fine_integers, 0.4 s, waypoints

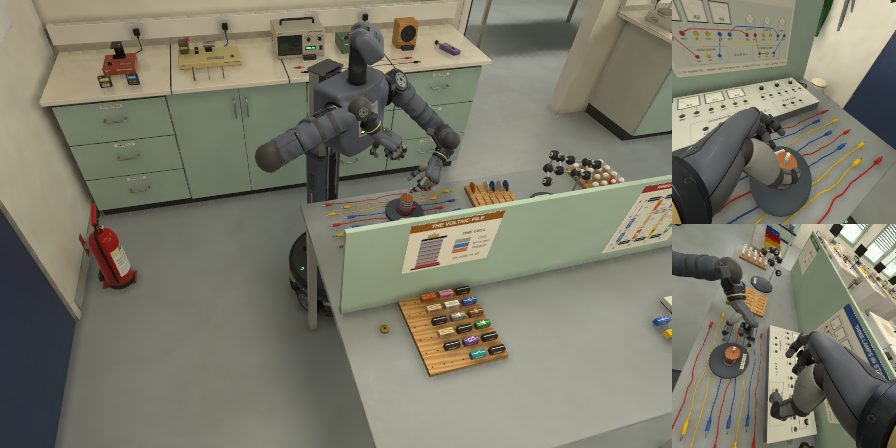R 358 -210 349, -6 9 -99, 84 54 0, 40, tips 15 9 116, 15 85 117, 7 43 74, -10 40 66, -22 39 60. L 387 -51 153, -51 -46 -73, -67 75 0, 38, tips 15 -10 124, 15 -83 125, 6 -43 74, -10 -40 66, -22 -40 58. Base. Camera 1008 -1283 1238, -45 56 -70, 76 65 3
35827,-20990,34938,-14565,-26702,-808,4005,1464,907,11602,1521,8475,11696,664,4349,7445,-1002,3996,6625,-2170,3885,5966,38714,-5087,15288,8627,-22535,3376,3798,1488,-1024,12431,1524,-8318,12550,628,-4325,7392,-1015,-4048,6567,-2204,-3997,5837,0,0,0

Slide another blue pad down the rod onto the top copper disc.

35849,-21006,34931,-14565,-26702,-806,4012,1474,905,11597,1509,8551,11747,665,4349,7455,-1006,3994,6617,-2129,3933,5935,41768,585,18307,9230,-25205,1828,3820,1479,-1069,12432,1527,-8337,12551,629,-4341,7371,-1018,-3990,6588,-2104,-3897,5937,-7,0,0
